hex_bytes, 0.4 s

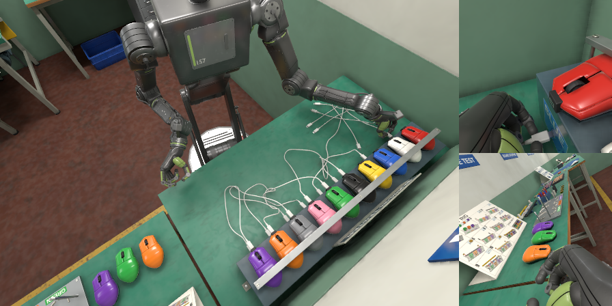R -217 749 289, 48 35 -80, -86 1 -51, 10, tips 17 29 107, 18 65 108, 6 43 74, -10 40 66, -22 39 59. L 622 824 521, 30 86 -42, -82 0 -58, 2, tips 17 -34 106, 18 -58 108, 7 -45 63, -10 -43 56, -22 -42 51. Base. Camera 855, -5 87 48, 100 5 0

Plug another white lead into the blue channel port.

800800800800800800E4C80080080080080080080080080080080080080080080081A80380B800800800FFF81976078882889577F800800800803805810800800800800800800
